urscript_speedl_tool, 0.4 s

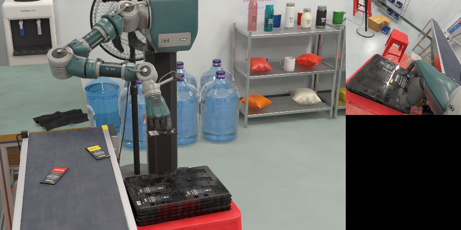R -30 686 1605, 13 99 3, 26 0 -97, 26, tips 16 19 107, 17 74 108, 6 46 62, -10 43 56, -22 41 51. Camera 1435, 0 36 93, 100 1 0

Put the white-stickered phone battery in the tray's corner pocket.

speedl(in_tool([0.140, 0.006, 0.197, 0.02, -0.01, -0.08]), a=5)
rq_move(227)
set_thumb([0.000, 0.012, -0.005])
set_index([0.000, -0.013, -0.005])
set_middle([0.000, 0.000, 0.000])
set_ring([0.000, 0.000, 0.000])
set_little([0.000, 0.000, 0.000])
